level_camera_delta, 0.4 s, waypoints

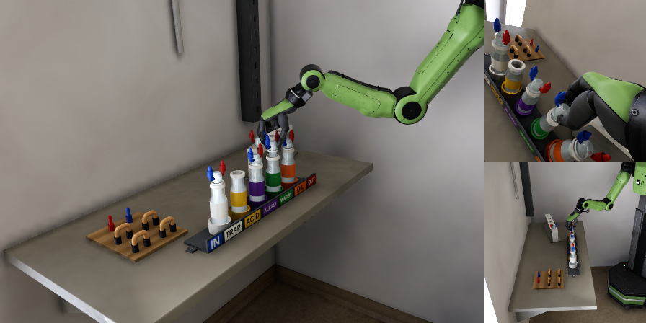R 76 380 1236, -4 100 -1, -97 -4 24, 18, tips 16 31 124, 23 64 125, 7 63 125, -10 43 56. Base. Camera 1344, -1 33 94, 100 4 0

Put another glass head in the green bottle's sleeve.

R500524499500499499485t503524491i498485495m500489496r500500500 B500500500
